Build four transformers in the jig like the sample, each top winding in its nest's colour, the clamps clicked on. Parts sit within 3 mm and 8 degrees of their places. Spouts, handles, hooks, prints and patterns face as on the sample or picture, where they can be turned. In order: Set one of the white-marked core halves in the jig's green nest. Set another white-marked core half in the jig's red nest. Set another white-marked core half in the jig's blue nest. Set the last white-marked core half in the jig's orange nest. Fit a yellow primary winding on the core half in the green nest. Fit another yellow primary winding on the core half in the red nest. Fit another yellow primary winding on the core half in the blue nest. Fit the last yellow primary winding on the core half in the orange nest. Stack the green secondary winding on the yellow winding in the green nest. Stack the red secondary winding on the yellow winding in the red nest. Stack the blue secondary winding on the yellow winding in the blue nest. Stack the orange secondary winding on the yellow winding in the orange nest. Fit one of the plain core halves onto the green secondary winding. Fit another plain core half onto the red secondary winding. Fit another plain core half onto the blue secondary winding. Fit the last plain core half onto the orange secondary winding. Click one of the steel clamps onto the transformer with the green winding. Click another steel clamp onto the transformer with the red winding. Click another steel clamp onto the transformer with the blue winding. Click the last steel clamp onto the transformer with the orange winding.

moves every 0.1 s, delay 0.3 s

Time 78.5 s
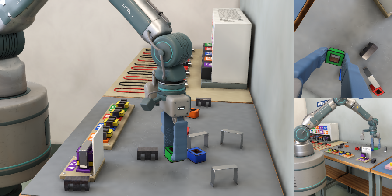C517 R515608490501600499462501593043e448488533

R478498556501484500500
R478499557501484500500
R478498557500484500500
R479498557500484501500
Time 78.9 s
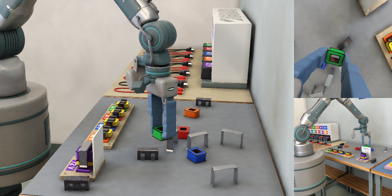C517 R506606512500600500443500582043e442477545

R479498556501484501500
R478499556501484500500
R478499556501484500500
R478499557501484500500
